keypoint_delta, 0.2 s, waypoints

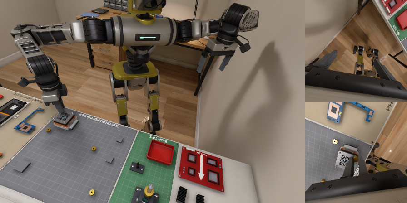R -332 504 419, 0 100 0, -32 0 95, 14. L 297 311 550, 0 100 0, -95 0 -32, 110. Base. Camera 571, 9 70 71, 99 -13 0

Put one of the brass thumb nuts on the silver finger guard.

R500503500484500505516500496 L500499499 B500500500
